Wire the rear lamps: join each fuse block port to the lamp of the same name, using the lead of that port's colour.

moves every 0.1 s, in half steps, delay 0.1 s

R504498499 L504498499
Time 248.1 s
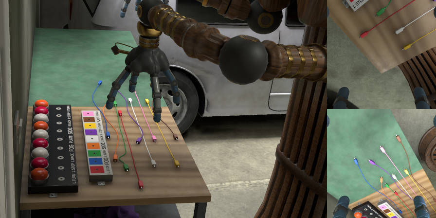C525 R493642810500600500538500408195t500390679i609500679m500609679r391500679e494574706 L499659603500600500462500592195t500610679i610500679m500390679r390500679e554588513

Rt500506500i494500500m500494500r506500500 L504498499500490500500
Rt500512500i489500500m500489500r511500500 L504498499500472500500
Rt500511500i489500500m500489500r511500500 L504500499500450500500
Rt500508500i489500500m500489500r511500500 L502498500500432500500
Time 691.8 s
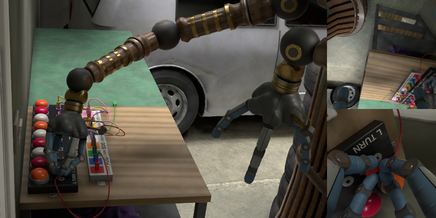C525 R439709577488583446418461459008t500479677i509497677m497507678r479501677e514630693 L571643511491598519465515407195t500610679i610500679m500390679r390500679e670571451

R515442501500502500500t500504498i492503496m503492496r506499498e492470516
R529422499500504502500t500505498i491503495m503491495r507498497e487458524
R545414498t500505497i490503494m503490494r508497496e491458533
R566420499500502500500t500504498i492504496m503492496r506497497e497466538
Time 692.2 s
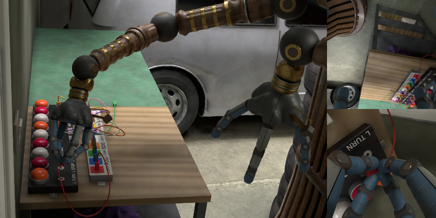C525 R445694576485583446417460461006t500480677i508496677m497506677r480502677e513622700 L571643512491598519465515407195t500610679i610500679m500390679r390500679e670571451

R579432504500504498500i493504496m503493496e502472543
R591446511t500503499r505497498e507480548
R595458520500502498500i494504497m503494497r504497498e512488551
R600470530500502498500t500502499i495504497m503495497e517498555
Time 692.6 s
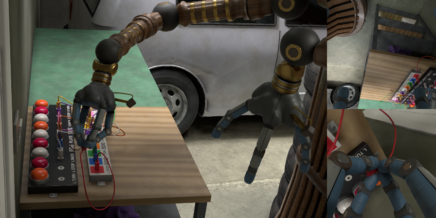C525 R463682578484583447416460463006t500480678i508496677m496506678r480501678e515617712 L571643511491598519465515407195t500610679i610500679m500390679r390500679e670571451

R600480540500502498500i496504498m504496498r502497499e522502558
R595488551500504498500t500501500i497504499m504497499r501497500e529508563
R590494559i498504499m503498499r500497500e534510566
R584500568500502498500t500501500i498503499m503498499r500498500e542512570
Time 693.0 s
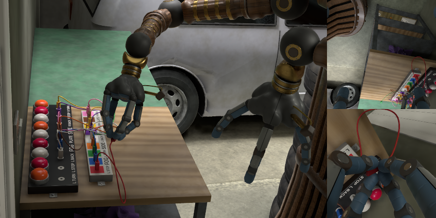C525 R484679588482583447415460466009t500479678i509497678m497508679r479501678e521618727 L571643512491598519465515407195t500610679i610500679m500390679r390500679e670571451

R578504576500502498500t500500499i498503499m503498499e548512573
R571508584501504498500i499503499m503499499r500499500e554508578
R562512588e560508580
R553514594500502498500t500501500m503498499r501499500e571506582
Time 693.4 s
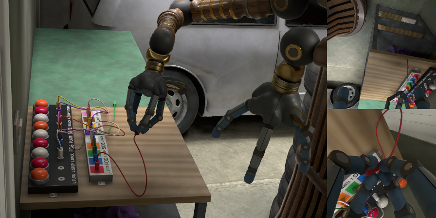C525 R499680605481583448414460469011t500478678i510498679m498509679r478500679e534620744 L571643512491598519465515407195t500610679i610500679m500390679r390500679e670571451

R546516598500502498500t500503499i494502497m502494497r505499498e580504584
R541518601502504500500t500505498i492502496m502491496r507499497e584496583
R532520601502504500500t500504498m502492496r506499497e584486576
R525520603t500503499i495503497m503495497r503498498e590482573
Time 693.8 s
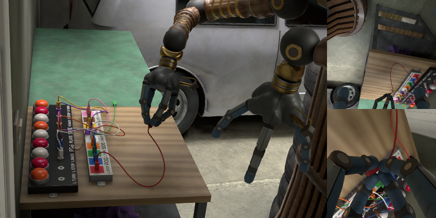C525 R508684626479583448413460471007t500480678i508497678m497507678r480501678e553620763 L571643512491598519465515407195t500610679i610500679m500390679r390500679e670571451

R521522604500502498500t500501499i496503498m503497498r502498499e592476568
R517524605500504498500t500501500i497503499m503498499r500497500e591468561
R511526604502504500500i498503499m503498499r500498500
R506528603502504500500t500501500i498503499m503498499
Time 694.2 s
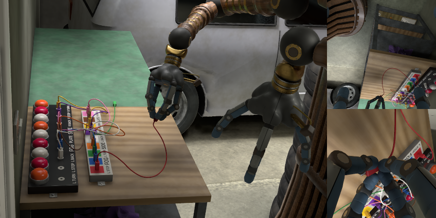C525 R511689649478583448412460473009t500479678i509497679m497508679r478501678e574614777 L571642512491598519465515407195t500610679i610500679m500390679r390500679e670571451

R502530602501504498500t500501500i498503499m503498499
R496532602500504498500t500500499i498503499r500499500
R493538598500504500500m503499499e559470523
R490544595502504500500t500500499i499503499
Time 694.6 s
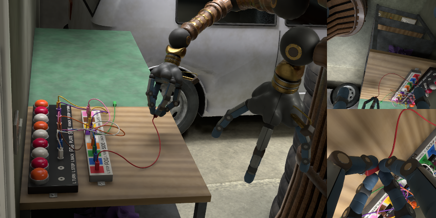C525 R511697671477583449411460476010t500479678i510498679m498508679r478501679e591608784 L571642512491598519465515407195t500610679i610500679m500390679r390500679e670571451

R488550589502504500500t500501500i498502499m502498499r501499500
R489558575t500503499i495502497m502494497r504499498
R491562558500502500500
R494550534
